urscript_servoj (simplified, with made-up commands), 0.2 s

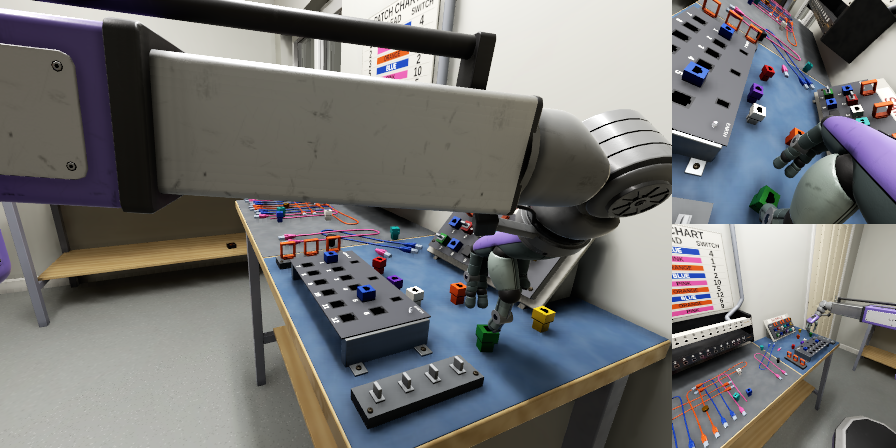R joints 7 86 204 37 -83 -87, 737 31 59, -1 0 -100, 23 97 0, 37, tips 15 22 122, 24 74 123, 7 73 123, -8 32 78, -18 32 71. Torso joints 692. Base. Camera 456 -275 285, 23 93 -29, 97 -24 2
servoj([0.1205, 1.4955, 0.204, 0.6501, -1.4511, -1.5216])
rq_move(155)
set_thumb([0.015, 0.022, 0.122])
set_index([0.024, 0.074, 0.123])
set_middle([0.007, 0.073, 0.123])
set_ring([-0.008, 0.032, 0.078])
set_little([-0.018, 0.032, 0.071])
set_torso([0.692])
set_base([0.000, 0.000, 0.0000])

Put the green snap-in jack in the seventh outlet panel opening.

servoj([0.1257, 1.4807, 0.207, 0.6528, -1.4237, -1.5200])
set_ring([-0.008, 0.031, 0.077])
set_little([-0.018, 0.033, 0.071])
set_base([0.000, 0.000, -0.0001])
